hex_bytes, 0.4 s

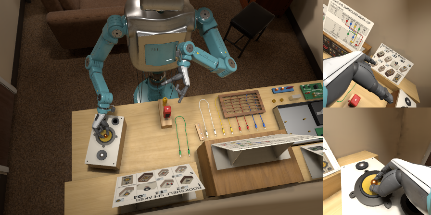R -283 1261 342, 37 73 -58, -83 -3 -56, 7, tips 16 31 124, 15 61 125, 6 45 63. L 87 956 477, -70 42 -58, -70 -24 67, 72, tips 15 12 123, 16 -105 124, 6 -44 74. Base. Camera 2238, 4 92 38, 100 -4 0

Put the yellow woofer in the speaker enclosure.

85580A79F800800800E677DE66D89A7B29958B98008008006B971482177570F9AA81180273C8007FC92377F800800800800800800
